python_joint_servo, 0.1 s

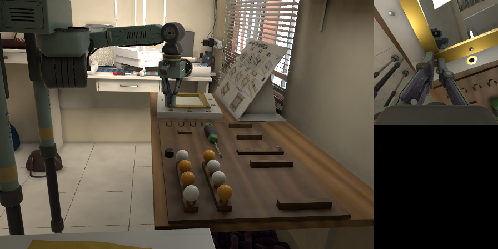R joints -104 95 78 124 79 97 91, 520 260 54, 0 0 -100, 93 -38 0, 7. Torso joints 590. Base. Camera 493 -881 366, 7 94 -33, 100 -6 5
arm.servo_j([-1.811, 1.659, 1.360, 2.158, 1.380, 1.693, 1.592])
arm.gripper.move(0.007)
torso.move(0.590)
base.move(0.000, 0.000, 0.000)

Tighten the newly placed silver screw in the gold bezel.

arm.servo_j([-1.811, 1.658, 1.360, 2.159, 1.381, 1.694, 1.596])
arm.gripper.move(0.000)
